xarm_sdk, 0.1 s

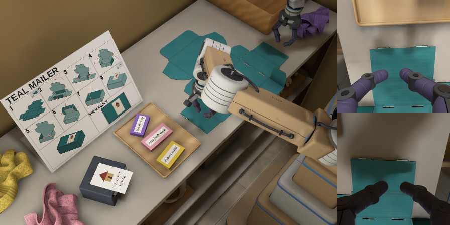R 438 -247 75, -1 4 -100, -100 0 1, 16, tips 0 -16 146, 0 16 146. L 445 242 74, 0 -5 -100, 100 -1 0, 15, tips 0 16 146, 0 -15 146. Base. Camera 6 889 1150, 39 -43 -81, -73 -69 1
right.set_servo_cartesian([437.7, -247.0, 75.3, 179.5, 2.4, -90.3])
right.set_gripper_position(108)
right.move_thumb(0.0, -16.2, 146.1)
right.move_index(0.0, 16.4, 146.5)
left.set_servo_cartesian([445.2, 242.5, 73.7, -179.8, 2.6, 89.4])
left.set_gripper_position(102)
left.move_thumb(0.0, 16.3, 146.3)
left.move_index(0.0, -15.4, 146.2)
base.move(0.0, 0.0, 0.0)

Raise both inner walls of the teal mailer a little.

right.set_servo_cartesian([455.4, -280.6, 41.8, 179.7, -0.1, -90.3])
right.move_index(0.0, 15.8, 147.1)
left.set_servo_cartesian([463.4, 276.3, 41.3, -180.2, 0.1, 89.3])
left.set_gripper_position(106)
left.move_thumb(0.0, 16.3, 145.5)
left.move_index(0.0, -15.7, 146.3)
base.move(0.1, -0.1, 0.0)
